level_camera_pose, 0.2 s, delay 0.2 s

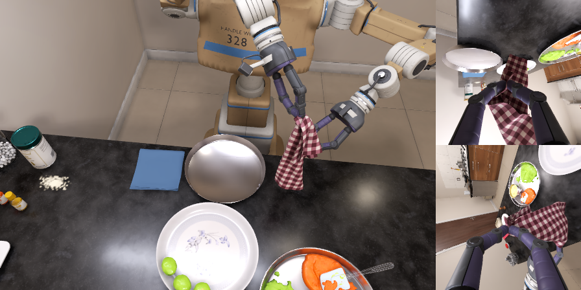R 170 497 450, 40 58 -71, -21 81 55, 0, tips 0 -7 146, 0 8 147. L 260 690 497, -68 60 -43, 46 -11 -88, 0, tips 0 4 147, 0 -10 148. Camera 867, 0 81 59, 100 0 0
R542624363540558429479581555000t500500500i500500500 L565673374432560457546489412000t500500500i500500500

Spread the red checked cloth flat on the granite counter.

R534630364531566432492574567000t500527483i500462473 L577656373446571456535471411000t500471481i500542471
